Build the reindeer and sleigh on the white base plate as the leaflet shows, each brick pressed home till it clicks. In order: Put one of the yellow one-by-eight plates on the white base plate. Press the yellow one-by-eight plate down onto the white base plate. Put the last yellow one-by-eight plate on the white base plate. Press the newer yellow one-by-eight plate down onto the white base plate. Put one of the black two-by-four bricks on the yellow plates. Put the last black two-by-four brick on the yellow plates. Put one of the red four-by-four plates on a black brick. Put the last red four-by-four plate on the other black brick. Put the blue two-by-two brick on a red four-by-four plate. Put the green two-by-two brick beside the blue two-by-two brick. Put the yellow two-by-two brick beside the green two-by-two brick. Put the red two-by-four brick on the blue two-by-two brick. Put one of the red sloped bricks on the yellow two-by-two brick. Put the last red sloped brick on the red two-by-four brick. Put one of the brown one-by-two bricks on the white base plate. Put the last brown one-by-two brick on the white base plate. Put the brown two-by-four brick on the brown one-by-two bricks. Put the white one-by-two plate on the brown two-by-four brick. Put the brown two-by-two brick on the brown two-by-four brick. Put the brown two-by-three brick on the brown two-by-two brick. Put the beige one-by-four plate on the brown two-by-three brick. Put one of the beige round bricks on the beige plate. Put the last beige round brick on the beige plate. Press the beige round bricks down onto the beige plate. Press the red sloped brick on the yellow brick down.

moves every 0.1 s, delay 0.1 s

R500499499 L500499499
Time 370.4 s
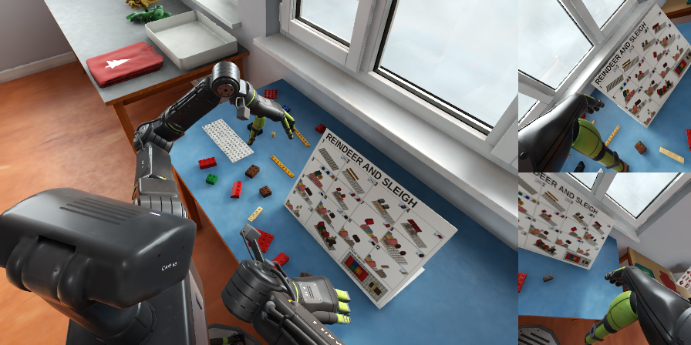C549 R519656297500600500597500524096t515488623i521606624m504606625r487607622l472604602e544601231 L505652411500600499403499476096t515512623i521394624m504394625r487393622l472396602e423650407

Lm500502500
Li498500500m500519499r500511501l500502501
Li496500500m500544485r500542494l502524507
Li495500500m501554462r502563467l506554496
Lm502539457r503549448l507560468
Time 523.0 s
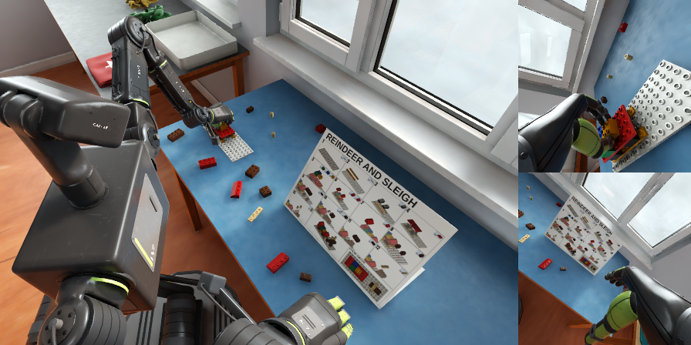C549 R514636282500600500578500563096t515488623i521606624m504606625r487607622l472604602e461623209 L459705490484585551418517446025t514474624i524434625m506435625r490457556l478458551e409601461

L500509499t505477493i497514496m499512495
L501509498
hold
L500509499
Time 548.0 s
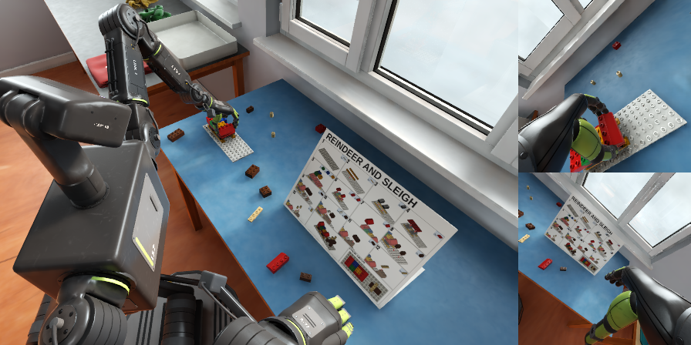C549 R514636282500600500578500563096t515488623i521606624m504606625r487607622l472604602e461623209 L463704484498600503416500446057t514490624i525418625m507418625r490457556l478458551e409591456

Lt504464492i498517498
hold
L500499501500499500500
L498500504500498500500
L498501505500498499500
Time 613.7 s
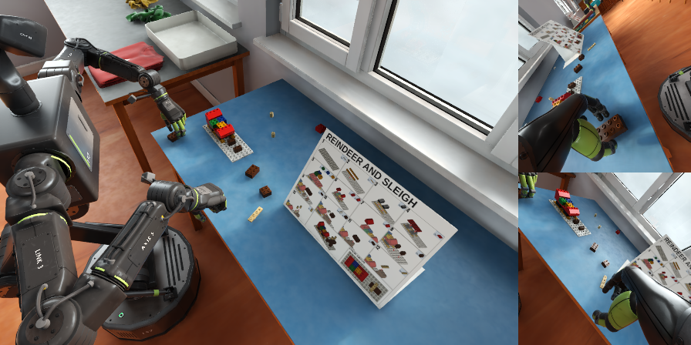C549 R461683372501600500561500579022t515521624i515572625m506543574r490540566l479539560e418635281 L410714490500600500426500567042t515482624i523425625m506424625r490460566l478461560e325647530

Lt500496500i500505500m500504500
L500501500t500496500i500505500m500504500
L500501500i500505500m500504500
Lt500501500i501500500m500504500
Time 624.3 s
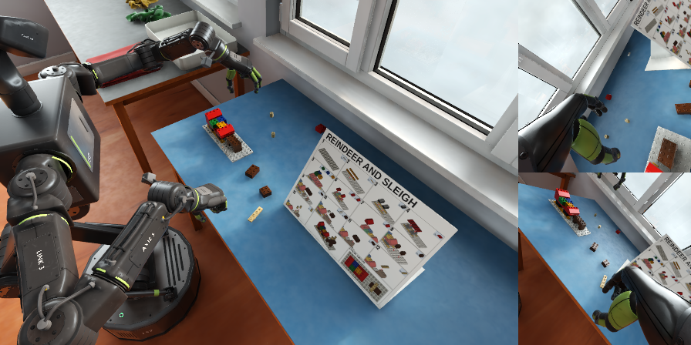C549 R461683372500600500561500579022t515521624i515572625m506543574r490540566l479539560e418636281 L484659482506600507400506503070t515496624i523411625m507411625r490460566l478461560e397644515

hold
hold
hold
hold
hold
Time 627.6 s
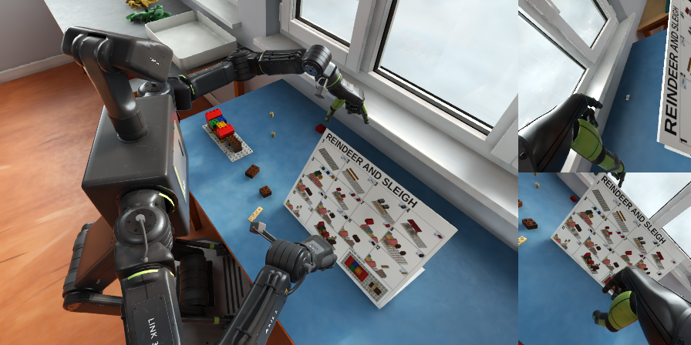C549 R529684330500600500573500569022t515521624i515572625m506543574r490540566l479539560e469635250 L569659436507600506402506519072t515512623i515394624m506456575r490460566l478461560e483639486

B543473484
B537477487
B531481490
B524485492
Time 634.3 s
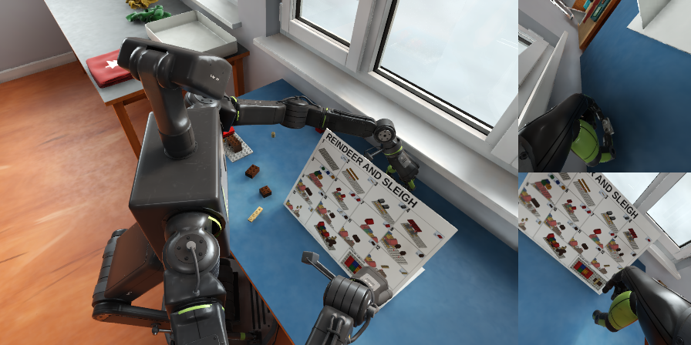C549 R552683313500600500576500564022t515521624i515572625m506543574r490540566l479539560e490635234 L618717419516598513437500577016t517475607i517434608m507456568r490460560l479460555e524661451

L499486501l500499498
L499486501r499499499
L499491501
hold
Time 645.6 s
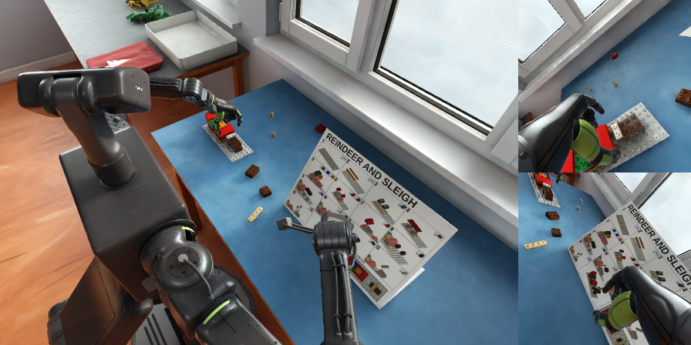C549 R538683347500600500535500594022t515521624i515572625m506543574r490540566l479539560e522635248 L468699477502600496416500446047t515496623i515411624m507457574r490460566l479461559e369640465

Lt500504500i502495501m499499511
Lt500510501i505491502m498490532
Lt500512500i506487500m499461545
Lt500511499i506493500m501441536
Li504494499m502457516
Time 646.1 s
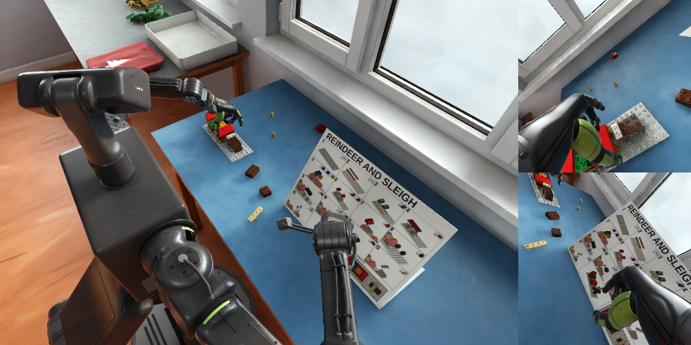C549 R538683347500600500535500594022t515521624i515572625m506543574r490540566l479539560e522635248 L468699477502600496416500446068t515506624i520400625m505445609r490460566l479461559e369640465

Lm501476501
Lm500489500
Lt500501500m500493500
hold
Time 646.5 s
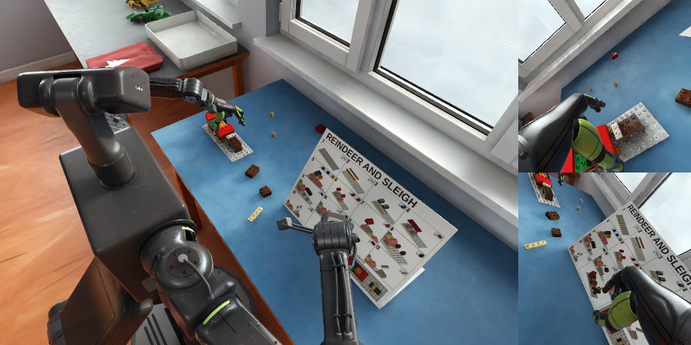C549 R538683347500600500535500594022t515521624i515572625m506543574r490540566l479539560e522635248 L468699477502600496416500446096t515512623i523395625m506397625r490460566l479461559e369640465

hold
hold
L503495494t500488502i500512501m500512500
L507491486
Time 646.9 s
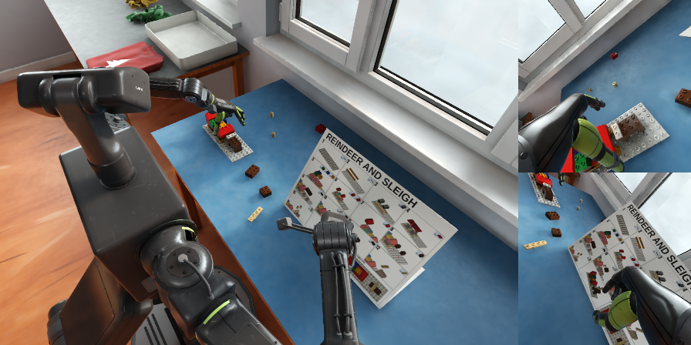C549 R538683347500600500535500594022t515521624i515572625m506543574r490540566l479539560e522635248 L468699477502600496416500446096t515513623i523395625m506394625r490460566l479461559e369640465

L512493477t500487501i500511500m500512500
L516498469501501500500t500490500i500509500m500512500
L520501462t500491500i500510500m500512500
L522503457501501501500t500491500i500510500m500512500
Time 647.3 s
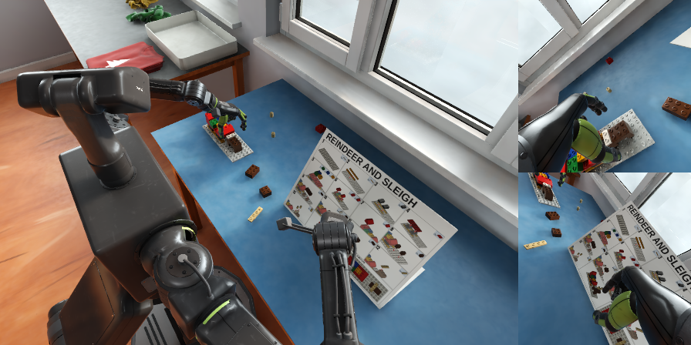C549 R538683347500600500535500594022t515521624i515572625m506543574r490540566l479539560e522635248 L472696468502600496415500447072t515497625i523410626m506410625r490460566l479461559e374643467

L524503455501501501500t500490500i500509500m500505500e540521507
L525503454t500492500i500504500m500505500e545521505
L524504454501502501500t500502500m500502500
L523504454t500497499i500504499m500506499r500500499
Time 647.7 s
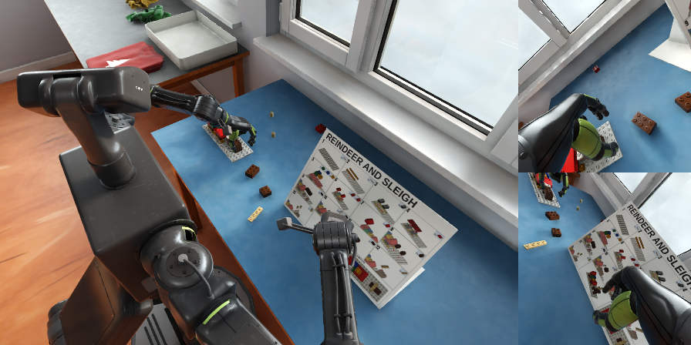C549 R538683347500600500535500594022t515521624i515572625m506543574r490540566l479539560e522635248 L483698449502600498415500448049t515485625i523422626m506420625r490460566l479461559e391653470

L523503455t500499499i500502499m500501499r499500500
L522503457501501500500t500492499i500504499m500502499r500500499l500499499
L520503462501502500500t500498500i500501500m500500501r500500501l500499500
L517504467t500494499i500503500m500503500r500500499l500500499e538511487
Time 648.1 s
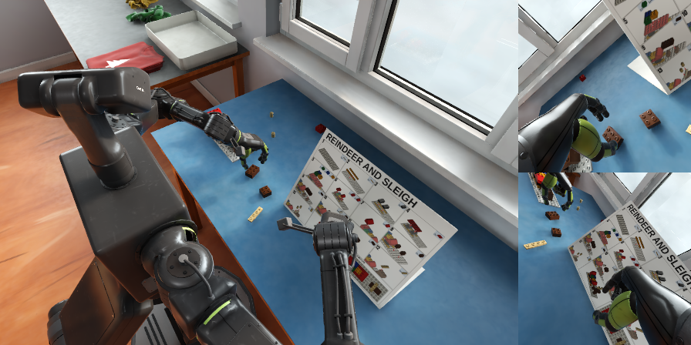C549 R538683347500600500535500594022t515521624i515572625m506543574r490540566l479539560e522635248 L493700430501600499414500449044t515483624i523425625m506424624r490460565l479461559e413663467

L514505473t500502501i500498501m500499501r500500501l500500501e531508488
L511506478t500502500
L507508485l500500501
L503509491t500501500
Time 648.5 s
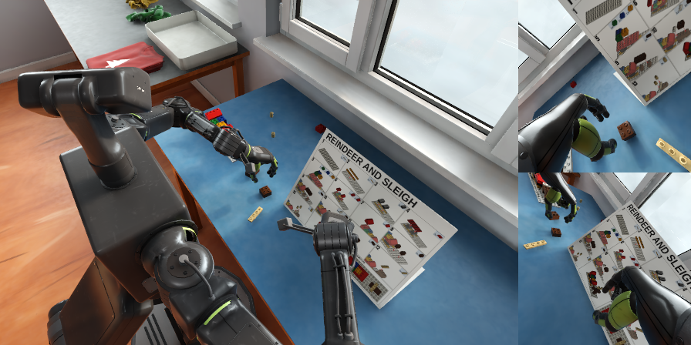C549 R538683347500600500535500594022t515521624i515572625m506543574r490540566l479539560e522635248 L500702417500600500413500450042t515482624i523424626m506424625r490460566l479461559e427668461

L500506497
L499502500500501500500
hold
L499499500500500500500
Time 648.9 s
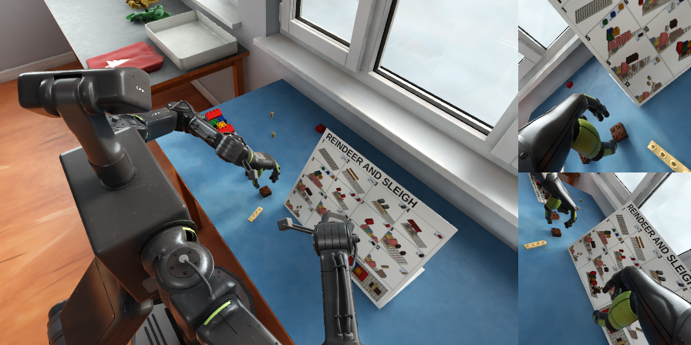C549 R538683347500600500535500594022t515521624i515572625m506543574r490540566l479539560e522635248 L501705415500600500413500451044t515483624i523424626m506424626r490460566l479461560e428670460

hold
L499500500
L499505500
L499512499
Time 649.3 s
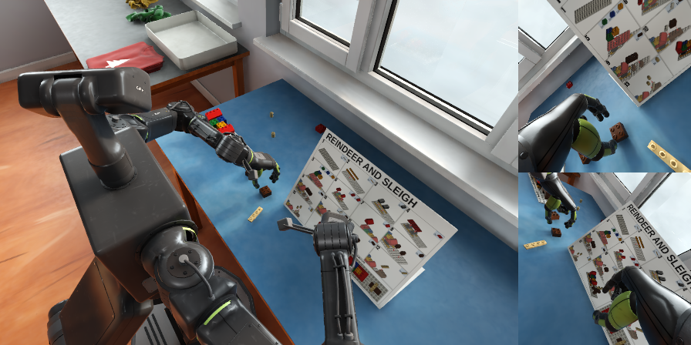C549 R538683347500600500535500594022t515521624i515572625m506543574r490540566l479539560e522635248 L501705415500600500413500451044t515483624i523424626m506424626r490460566l479461560e428670460

L500516499
L500517499
L499513500
L499509500t500495500i500506500m500506500
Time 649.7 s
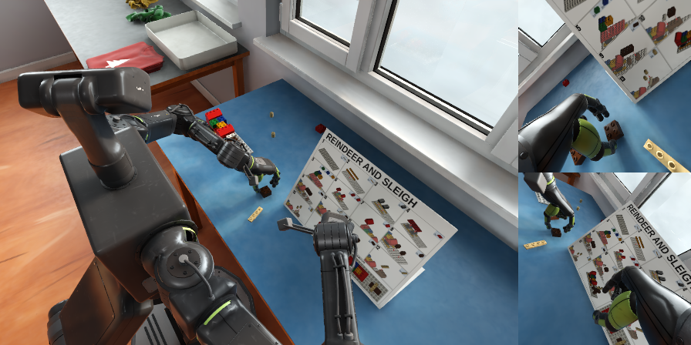C549 R538683347500600500535500594022t515521624i515572625m506543574r490540566l479539560e522635248 L502712414500600500413500451044t515483624i523424626m506424626r490460566l479461560e427673459

L499505500
L499502500t500495500i500506500m500506500
L499501500t500496500i500506500m500506500
Lt500496500i500506500m500506500
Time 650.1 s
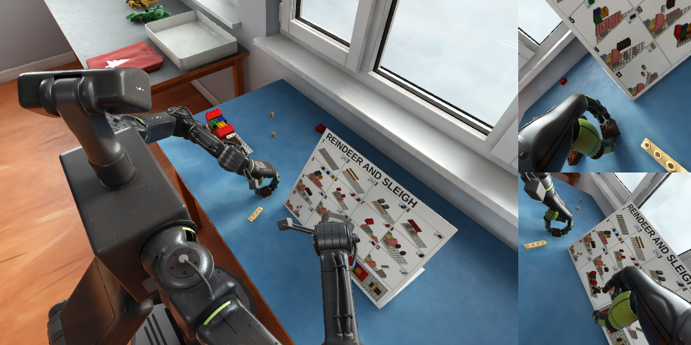C549 R538683347500600500535500594022t515521624i515572625m506543574r490540566l479539560e522635248 L502715414500600500413500451033t515478624i523430626m506430626r490460566l479461560e426674458

Lt500496500i500507500m500506500
Lt500495499i500503499m500503499
L499497500t501484496i499507497m500506497r500500497l500500498
L499492500t502475492i499511496m500510495l501500497
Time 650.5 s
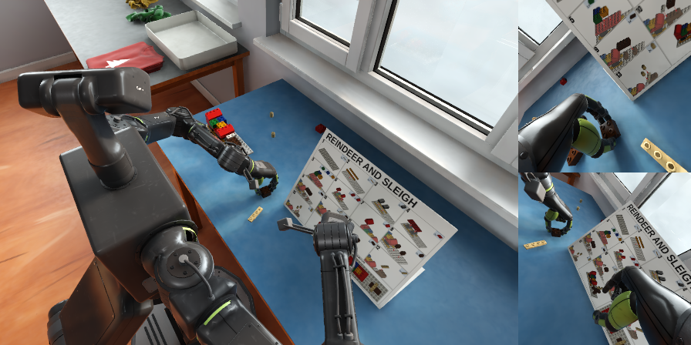C549 R538683347500600500535500594022t515521624i515572625m506543574r490540566l479539560e522635248 L502715414500600500413500451028t515477625i524434626m506434626r490460566l479461560e426674458

L499486500t503474492i498512496m499511495r500500497
L499484501t503474492i498514496m499513495r500500497l501499497e505491504
L499483501r500500497
L499485500r500500497l500500498
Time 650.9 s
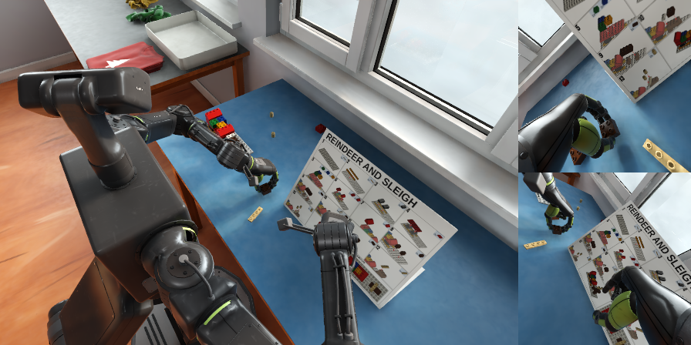C549 R538683347500600500535500594022t515521624i515572625m506543574r490540566l479539560e522635248 L502710414500600500413500451026t515475624i523434625m506434625r490460562l479460556e428672459

L499490500r500500497l500500498
hold
Lr500499497l500499498
hold
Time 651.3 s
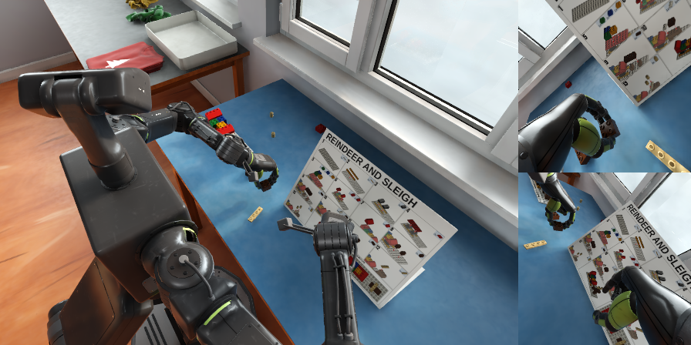C549 R538683347500600500535500594022t515521624i515572625m506543574r490540566l479539560e522635248 L501706414500600500413500451026t515475624i523435625m506434625r490460559l479460553e429670459

hold
Lr499499499l500499499
hold
L498499501
Lr500498499
hold
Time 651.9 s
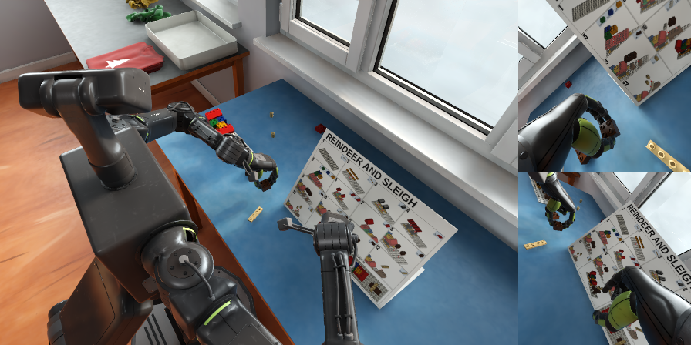C549 R538683347500600500535500594022t515521624i515572625m506543574r490540566l479539560e522635248 L501706414500600500413500451026t515475624i523435625m506434625r490458556l478458551e429670460

hold
L496495505
L493490511
L489489519
L486492527500499500500
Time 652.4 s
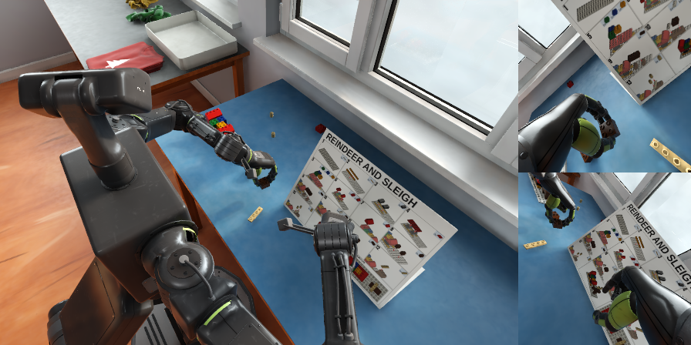C549 R538683347500600500535500594022t515521624i515572625m506543574r490540566l479539560e522635248 L500704417500600500413500451026t515475624i523435625m506434625r490457556l478458551e426669461

L482494534
L480494538500498500500e458482516
L478494541499498500500
L478494542499498500500
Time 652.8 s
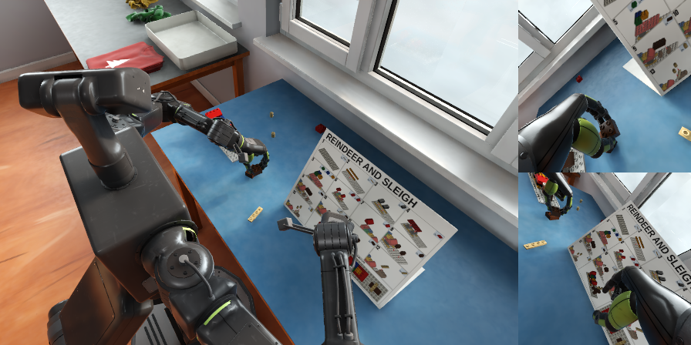C549 R538683347500600500535499594022t515521624i515572625m506543574r490540566l479539560e522635248 L493702430500600500414500449026t515475624i523435625m506434625r490457556l478458551e412663467

L477494542500498499500
L478494541500497499500
L480495539
L482496535500498500500
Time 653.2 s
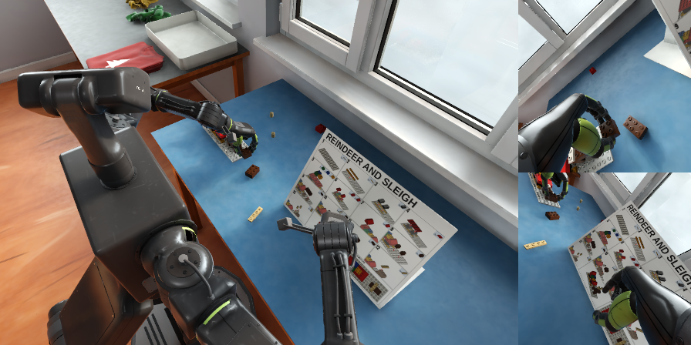C549 R538683347500600500535499594022t515521624i515572625m506543574r490540566l479539560e522635248 L483699449501600499416500446026t515475624i523435625m506434625r490457556l478458551e392654470

L484497531
L486498527500499500500
L489500522500499500500
L491502518
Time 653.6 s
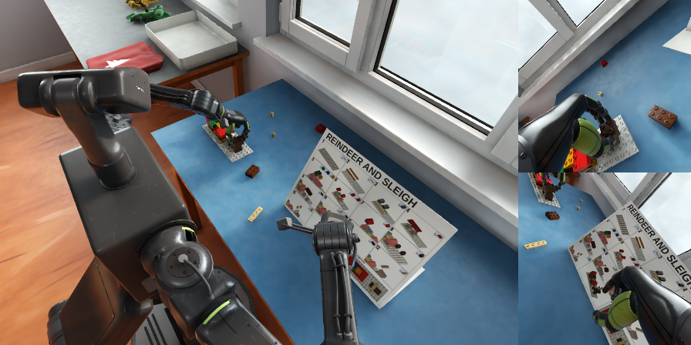C549 R538683347500600500535500594022t515521624i515572625m506543574r490540566l479539560e522635248 L476698463501600498417500445026t515475624i523435625m506434625r490457556l478458551e380648468

L494505511
L497507505
L499505501
hold
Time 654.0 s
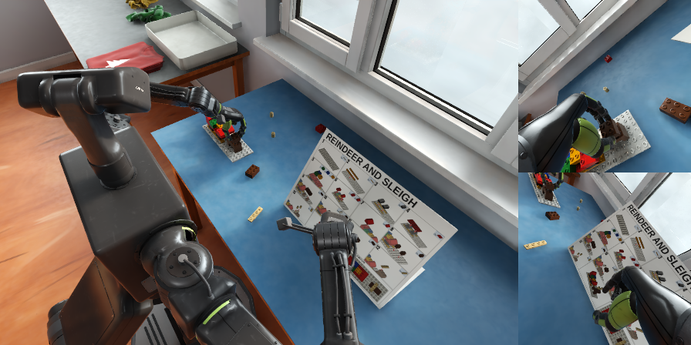C549 R538683347500600500535500594022t515521624i515572625m506543574r490540566l479539560e522635248 L474701468501600498417500444026t515475624i523435625m506434625r490457556l478458551e377646468

hold
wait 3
L501499499
hold
hold
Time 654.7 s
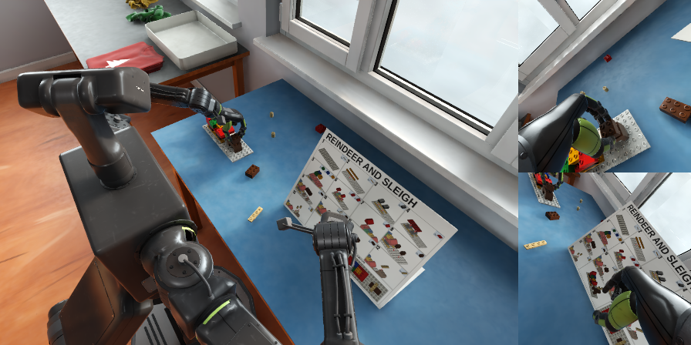C549 R538683347500600500535500594022t515521624i515572625m506543574r490540566l479539560e522635248 L474701468501600498417500444026t515475624i523435625m506434625r490457556l478458551e377646468

hold
L500500499
L500501500
L500503500
L500503500
L500503500
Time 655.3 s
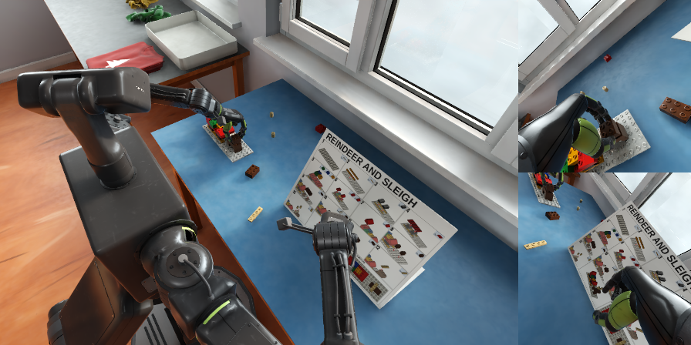C549 R538683347500600500535500594022t515521624i515572625m506543574r490540566l479539560e522635248 L474702468501600498417500444026t515475624i523435625m506434625r490457556l478458551e377647468

L500503500
L500503499
L500504499
L500506499
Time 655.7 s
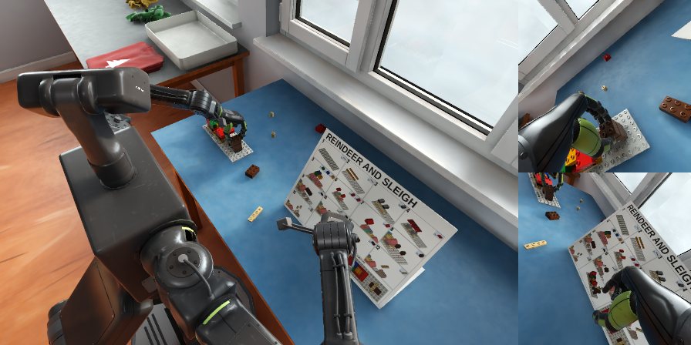C549 R538683347500600500535500594022t515521624i515572625m506543574r490540566l479539560e522635248 L474703468501600499417500444026t515475624i523435625m506434625r490457556l478458551e377647468

L499509500500500501500t503473491m500511496
L499510500
L499509499
hold
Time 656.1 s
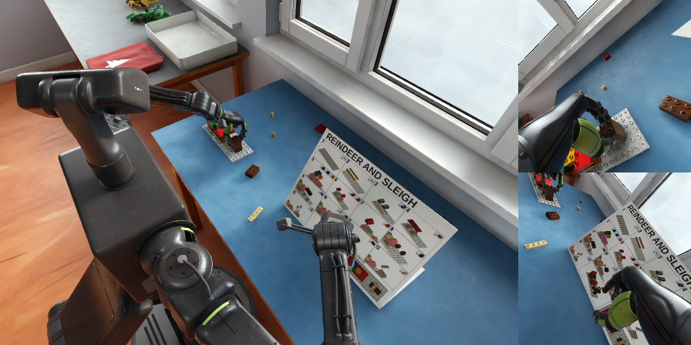C549 R538683347501600500535499594022t515521624i515572625m506543574r490540566l479539560e522635248 L474704468501600499417500444026t515475624i523435625m506435625r490457556l478458551e378648468

hold
L499503500
L499499499t502480494i499510497m499508497
L500499499t501493499i500504499m500503499
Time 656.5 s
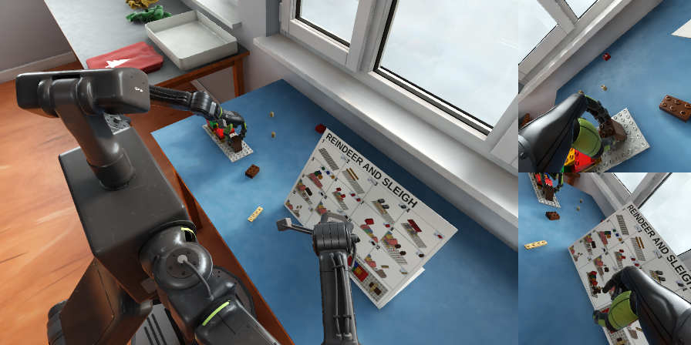C549 R538683347500600500535499594022t515521624i515572625m506543574r490540566l479539560e522635248 L474704468501600499417500444026t515475624i524435625m507434625r490457556l478458551e378648468

Lt500501500i500499500m500499500
Lt500503500i500497500m500497500
Lt500504500i500496500m500496500
L499499500
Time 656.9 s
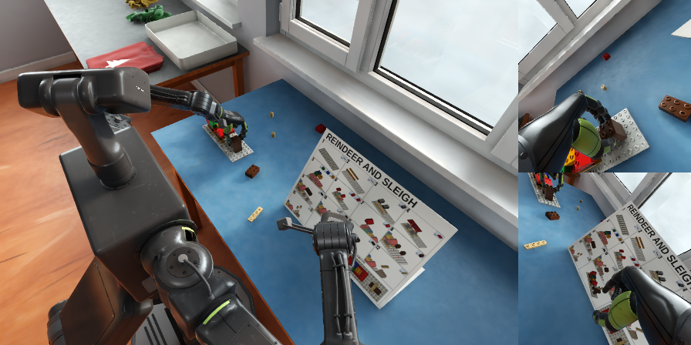C549 R538683347500600500535500594022t515521624i515572625m506543574r490540566l479539560e522635248 L474704468500600499417500444031t515478624i524432626m506432625r490457556l478458551e378648468

Lt500501500i500496500m500497500r500501502l500501501
Lt500499500r500504504l500500503
L500498500r500501505l500501504
L500493500m500499500r500501503
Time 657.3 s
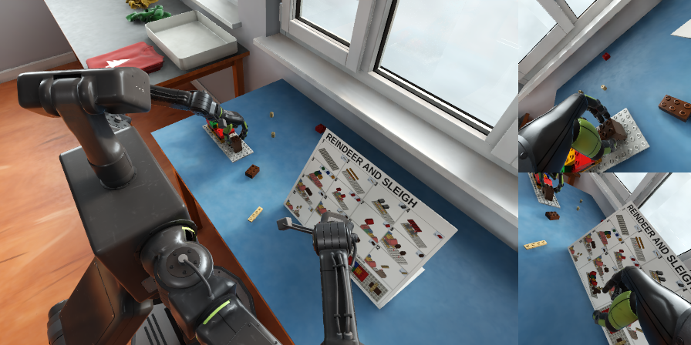C549 R538683347500600500535500594022t515521624i515572625m506543574r490540566l479539560e522635248 L474704468500600499417499444036t515480624i524428626m506428625r490459559l478459553e378648468

L501486499r500500502l501502504
L503482494500502500500r500500502
L506483489500505500500t500504500i500496500m500496500r500500502l501501503
L508489485500510500500r500500502e507498502
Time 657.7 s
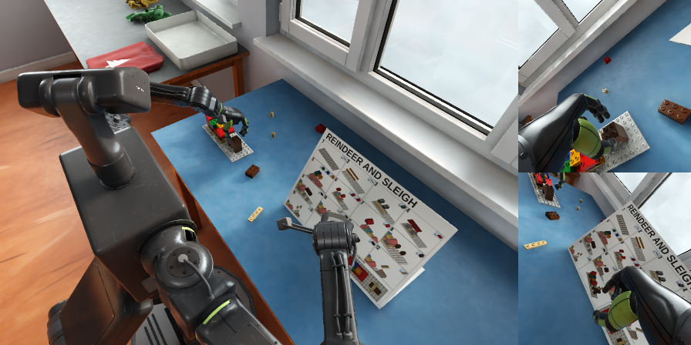C549 R538683347500600500535500594022t515521624i515572625m506543574r490540566l479539560e522635248 L475698466500600499416500446037t515479624i524427626m506427625r490459562l479461558e378647468

L508494485500514500500r500500502e505497502
L508498486500516500500r500500502l500500501
L507501486500517500500r500500502
L507501487500517500500
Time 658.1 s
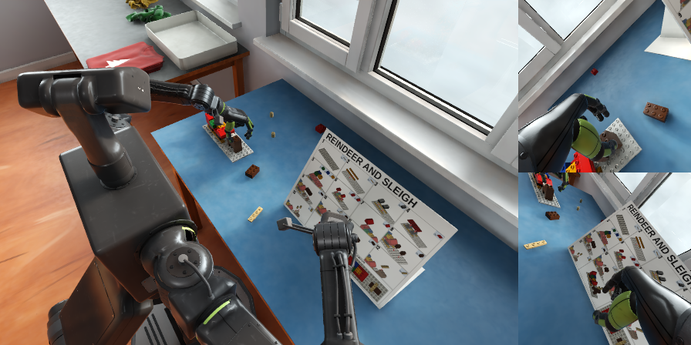C549 R538683347500600500535500594022t515521624i515572625m506543574r490540566l479539560e522635248 L479696460500600499406499465044t515483624i524424626m506424625r490459565l479461559e380646469

L506501488500517500500
L506501488500517499500
L506502488500517499500
L506503488500517500500
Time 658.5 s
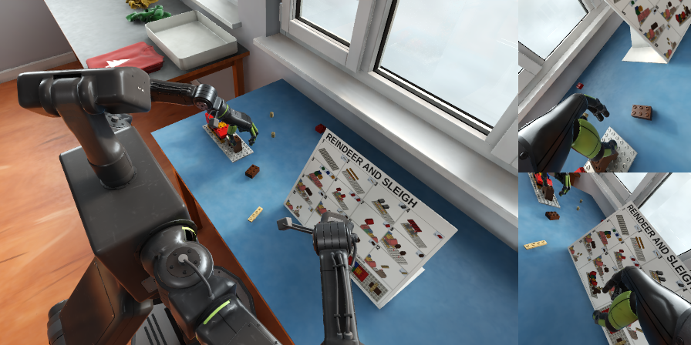C549 R538683347500600500535500594022t515521624i515572625m506543574r490540566l479539560e522635248 L482697455500600499400500490044t515483624i524424626m506424625r490460566l479461560e382647469

L506503489500517500500
L506502489500517500500
L506502489501517500500
L506502488501517500500
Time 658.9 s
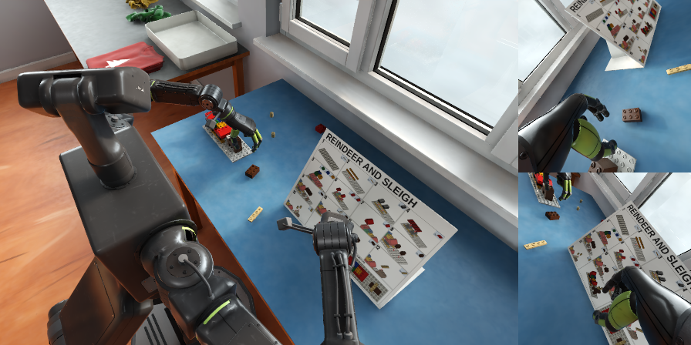C549 R538683347500600500535500594022t515521624i515572625m506543574r490540566l479539560e522635248 L485699450500600499401500516044t515483624i524424626m506424625r490460566l479461560e386649470

L506503488500517499500
L507503488500517499500
L507504487500516500500
L507505486500516500500
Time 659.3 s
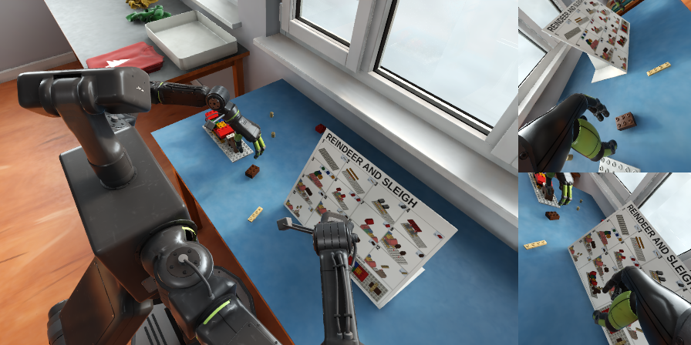C549 R538683347500600500535500594022t515521624i515572625m506543574r490540566l479539560e522635248 L488700445500600500409500541044t515483624i524424626m506424625r490460566l479461560e391651470

L506507487500516500500
L505509490500510500500
L503509494500504500500e506502500
L501506497
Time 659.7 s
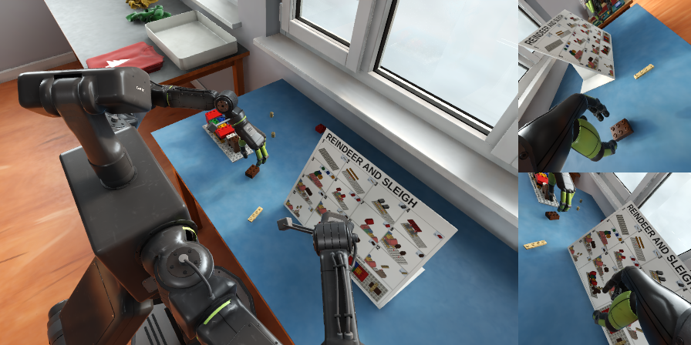C549 R538683347500600500535500594022t515521624i515572625m506543574r490540566l479539560e522635248 L490704440500600500418500557044t515483624i524424626m506424625r490460566l479461560e398655470

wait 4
L499499500
hold
L499499500
hold
L499499500
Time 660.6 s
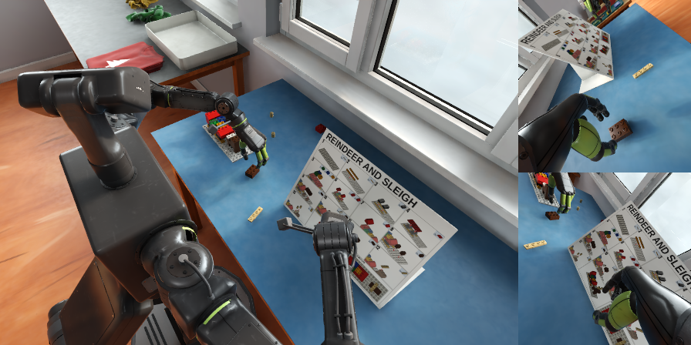C549 R538683347500600500535500594022t515521624i515572625m506543574r490540566l479539560e522635248 L491705439500600500418500557044t515483624i524424626m506424625r490460566l479461560e398655470

hold
L499500500
L500506500
L501512500
L501516500500501500500
L500517500
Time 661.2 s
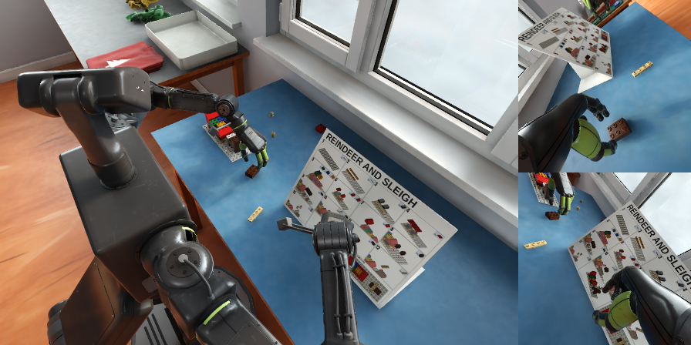C549 R538683347500600500535500594022t515521624i515572625m506543574r490540566l479539560e522635248 L491708439500600500418500557044t515483624i524424626m506424625r490460566l479461560e399656470

L500514500
L500509500t500495500i500506500m500505500
L499505500
Lt500495500i500506500m500505500
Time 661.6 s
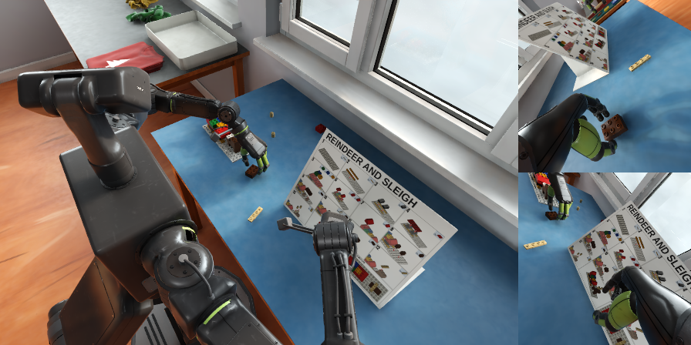C549 R538683347500600500535500594022t515521624i515572625m506543574r490540566l479539560e522635248 L491714440500600500419500558042t515482624i524425626m506425625r490460566l479461560e399658469

L499500500t500496500i500506500m500505500
L500500499t500496500i500506500m500505500
L500501499t500496500i500506500m500505500
L499500500t500501500i500501500m500506500
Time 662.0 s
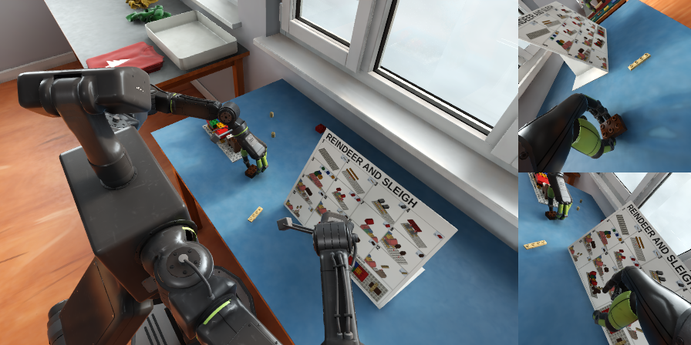C549 R538683347500600500535500594022t515521624i515572625m506543574r490540566l479539560e522635248 L491715440500600500418500558030t515477624i524433626m506432626r490460566l479461560e399659469

L499496500t501495499i499504499m500502499
L499491500t501485496i499508497m500506497r500500498l500500498
L500486500t502475493i498512496m499509496r500500497l501500497
L499484500t502473492i498513496m499511496r500500497
